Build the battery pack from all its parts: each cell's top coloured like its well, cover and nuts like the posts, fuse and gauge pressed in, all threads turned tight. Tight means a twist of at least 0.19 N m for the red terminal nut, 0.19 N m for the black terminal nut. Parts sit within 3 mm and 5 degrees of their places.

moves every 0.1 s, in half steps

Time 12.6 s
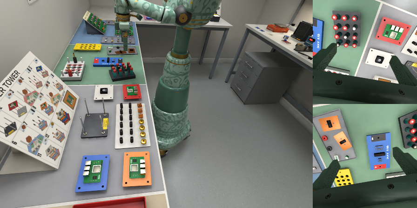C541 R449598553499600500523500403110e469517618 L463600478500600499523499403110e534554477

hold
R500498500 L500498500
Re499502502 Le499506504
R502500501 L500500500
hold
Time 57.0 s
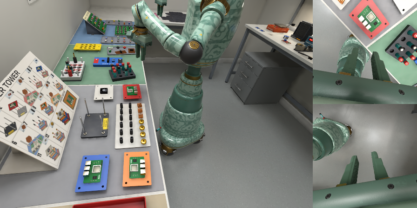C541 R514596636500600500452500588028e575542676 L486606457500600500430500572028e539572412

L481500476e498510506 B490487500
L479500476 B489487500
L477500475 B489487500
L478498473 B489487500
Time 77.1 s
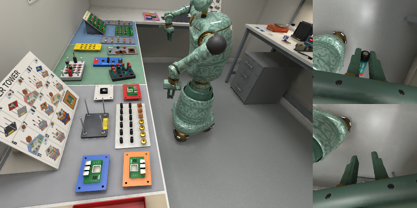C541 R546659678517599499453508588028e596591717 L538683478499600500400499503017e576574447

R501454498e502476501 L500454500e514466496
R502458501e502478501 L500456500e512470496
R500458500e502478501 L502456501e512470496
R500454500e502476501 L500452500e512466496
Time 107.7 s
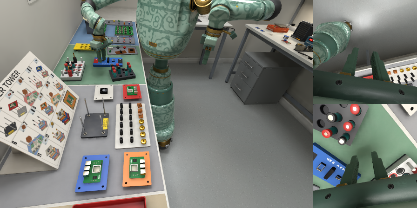C541 R428632492500600500457500410028e397574558 L565595440500600500462500407028e632537468

R584522492500490500500e521510452
R561528494500492500500e519510464
R535520498e511506481
hold
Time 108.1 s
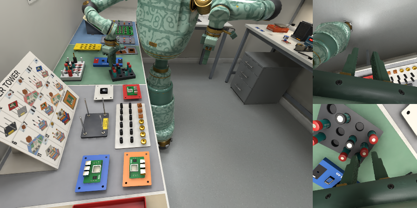C541 R442637491500600500462500407028e400575550 L565595440500600500462500407028e632537468

R500500500
hold
R499502502
R501516503
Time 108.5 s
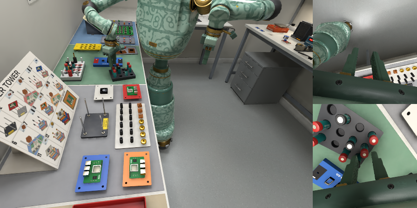C541 R442637491500600500462500407028e400575550 L565595440500600500462500407028e632537468

R501530503
R502538501
R500536500
R500524500
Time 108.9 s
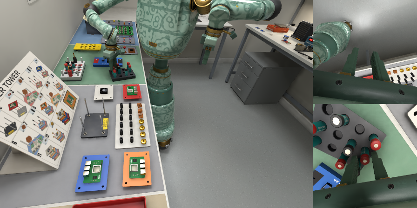C541 R442644491500600500462500407028e402579550 L565595440500600500462500407028e632537468

hold
hold
hold
R499498502500500500481
hold
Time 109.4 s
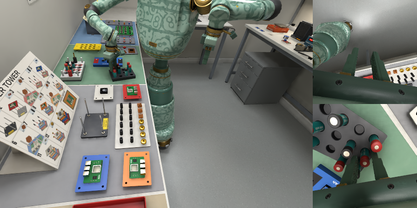C541 R442645491500600500462500407020e402579551 L565595440500600500462500407028e632537468

hold
hold
R500480500
R498446499
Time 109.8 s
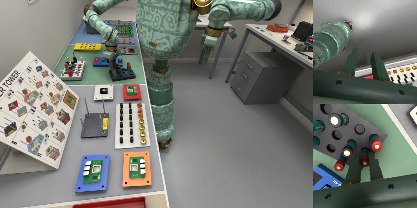C541 R442644491500600500462500407017e402579551 L565595440500600500462500407028e632537468

R482422502
R456420510500504500500
R427438514500508500500
R405464517502510501500
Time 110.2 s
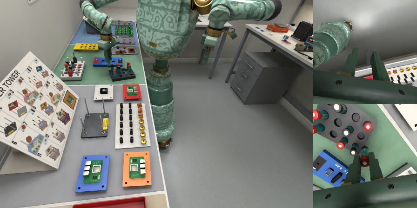C541 R433629493500600499460499408017e396569555 L565595440500600500462500407028e632537468

R391484519502510501500
R389490520500510500500
R388490522500510500500
R391490521500510500500
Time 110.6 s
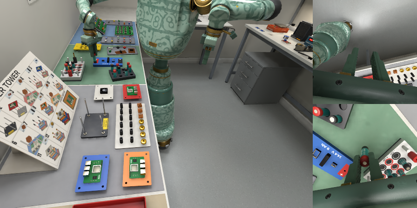C541 R410626497500600500453500412017e391563566 L565595440500600500462500407028e632537468

R389490520500510500500
R389490520499510502500
R391490521499510502500
R391490521499510502500
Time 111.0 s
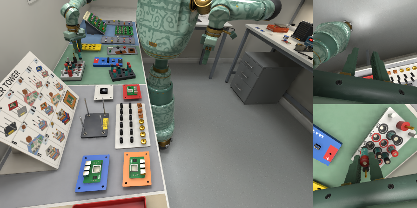C541 R387624501500600500447500415017e389559573 L565595440500600500462500407028e632537468

R398496519500510500500
R414510516500508500500
R439514510
R473508505501502503500
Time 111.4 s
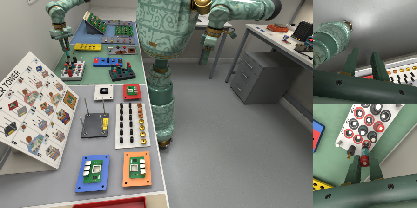C541 R369625504501600500442500418017e389559573 L565595440500600500462500407028e632537468

hold
hold
hold
hold
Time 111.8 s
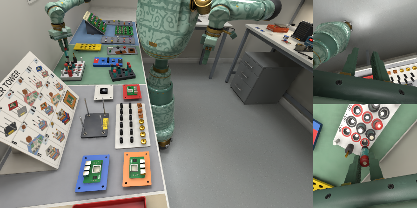C541 R368625504500600500442500419017e389559573 L565595440500600500462500407028e632537468

R499532502
R501562503498500499500
R502572501
R500562500
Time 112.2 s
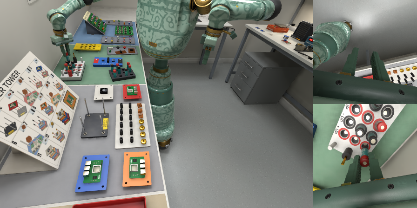C541 R368636505500600500442500419017e390563571 L565595440500600500462500407028e632537468

R500550500
R502540501
R502522501
R500508500
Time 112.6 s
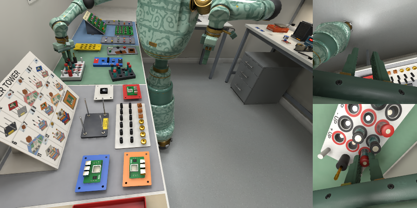C541 R368644505500600500442500419017e392567570 L565595440500600500462500407028e632537468

hold
hold
R500502500500500500511
hold
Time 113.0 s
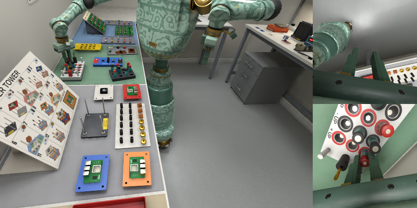C541 R368644505500600500442500419021e392567569 L565595440500600500462500407028e632537468

hold
hold
R502492501
R500464500
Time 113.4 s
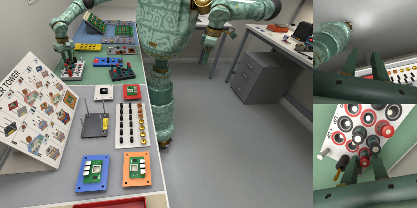C541 R368644505500600500442500419028e392567570 L565595440500600500462500407028e632537468

R504432499
R523418500500498500500
R549424498500494500500
R578454496500492500500
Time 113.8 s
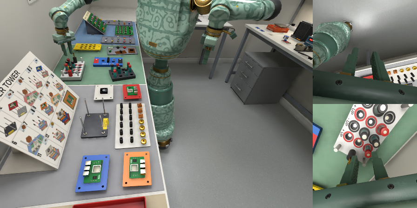C541 R373629504500600499443499418028e389560574 L565595440500600500462500407028e632537468

R598488492503492499500
R609508492503490499500
R611512493501490498500
R613512493500490500500
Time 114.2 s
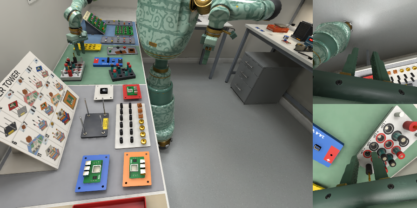C541 R394629503500600500449500414028e390561574 L565595440500600500462500407028e632537468

R611510493500488500500e508524477
R609510492501488498500e511528470
R609512492501490498500
R609512492500490500500
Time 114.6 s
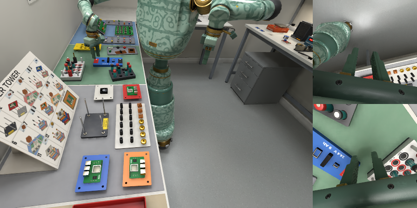C541 R418631501500600500456500410028e392566568 L565595440500600500462500407028e632537468

R606514493500490500500
R591522494500492500500
R570532495501494498500
R539522497501496498500
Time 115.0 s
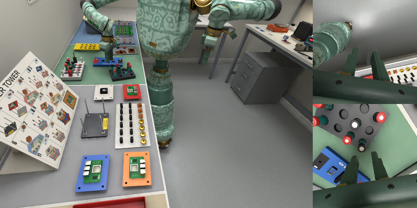C541 R437636499499600500461500408028e396572558 L565595440500600500462500407028e632537468

R513508500
hold
hold
R500516500
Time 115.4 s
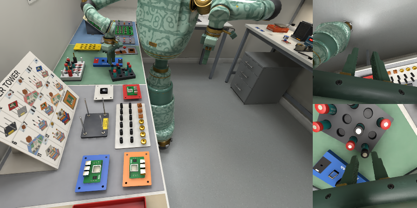C541 R439637499500600500462500407028e396573557 L565595440500600500462500407028e632537468

R500532500500498500500
R502538501
R500534500
R501522503
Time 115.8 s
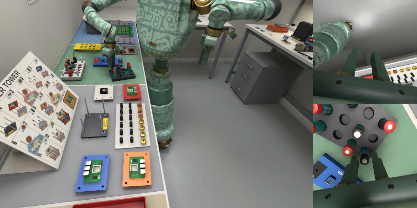C541 R439644499500600501463500407028e398576558 L565595440500600500462500407028e632537468

R499508502
R500500500
hold
R500498500500500500481
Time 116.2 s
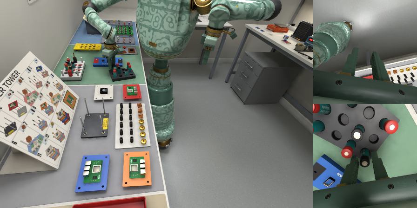C541 R439645499500600500463500407028e398577558 L565595440500600500462500407028e632537468

hold
hold
hold
R500494500
R500468500
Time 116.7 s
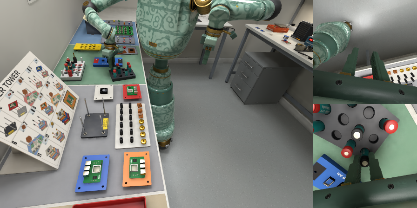C541 R439645499500600501463500407017e398577558 L565595440500600500462500407028e632537468

R494440498
R473426493500504500500
R445430487500506500500
R421452478500508500500
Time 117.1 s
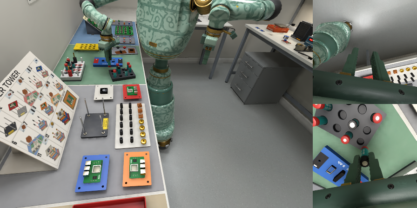C541 R433631498500600500461500408017e394569559 L565595440500600500462500407028e632537468

R407476475500510500500
R401486473500510500500
R399486473499510502500
R400488471499510502500e498490499
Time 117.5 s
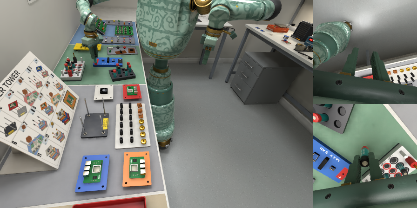C541 R413627492500600500455500411017e392564561 L565595440500600500462500407028e632537468

R399488473499510502500
R401488473500510500500
R402488471499510502500
R402488471499510502500
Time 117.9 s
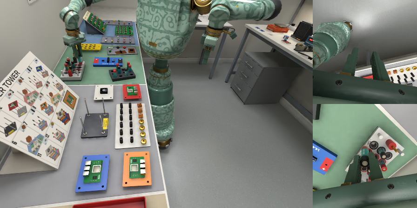C541 R392625486501600501448501415017e392561558 L565595440500600500462500407028e632537468

R403490474499510502500
R415500476499510502500
R435512481499508502500
R464512489
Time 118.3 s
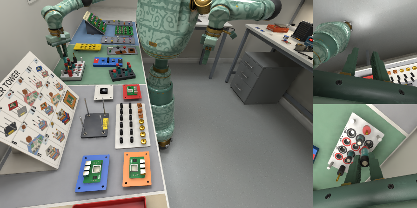C541 R374625481501600501442501418017e395560550 L565595440500600500462500407028e632537468

hold
hold
hold
R499532502
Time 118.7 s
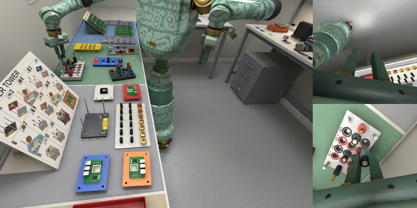C541 R372626481500600500442500419017e395560549 L565595440500600500462500407028e632537468

R497562501499500502500
R500572500
R500560500
R500550500
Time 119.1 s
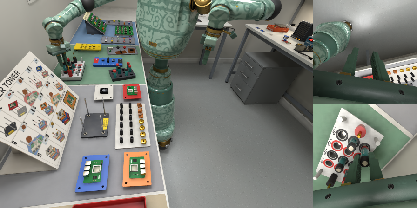C541 R372639481499600500442500419017e398566546 L565595440500600500462500407028e632537468

R502540501
R500524500
R500508500
hold
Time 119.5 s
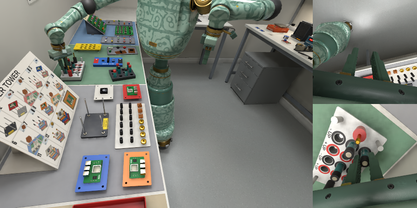C541 R372644481499600500442500419017e400569545 L565595440500600500462500407028e632537468

R500502500498500499500
hold
hold
R500502500500500500511
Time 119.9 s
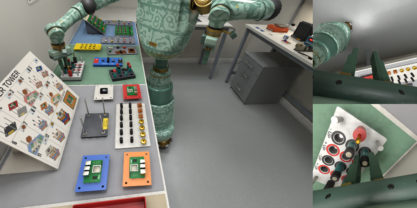C541 R372644481499600500442499419017e400569545 L565595440500600500462500407028e632537468

hold
hold
hold
R499492502
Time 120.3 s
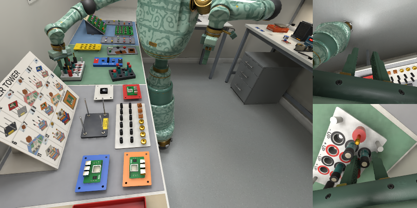C541 R372645481499600500442499419028e400569545 L565595440500600500462500407028e632537468

R499462502
R504430499
R527416501500498500500
R556424503500494500500e477472534
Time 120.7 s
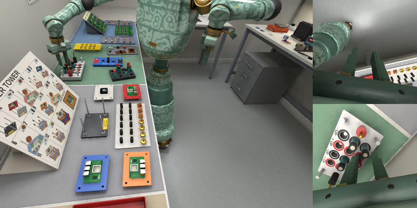C541 R374633481499600499442499418028e396564549 L565595440500600500462500407028e632537468

R584456502500492500500e486492529
R605490503501490498500
R613508504503490499500
R616512503501490498500
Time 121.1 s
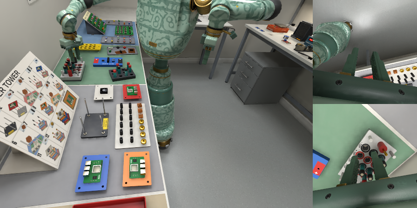C541 R394628481499600499448499415028e394563554 L565595440500600500462500407028e632537468

R616512503501490498500
R615512505501490498500
R616512503501490498500
R614510502501490498500
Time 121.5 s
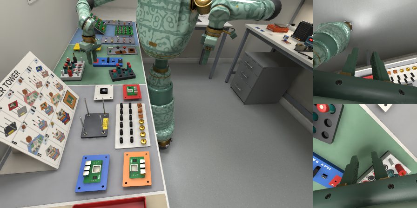C541 R418631482499600499454499411028e396567551 L565595440500600500462500407028e632537468

R613512504501488498500
R611514505501490498500e528528463
R597524503501492498500e531534466
R573530503500494500500
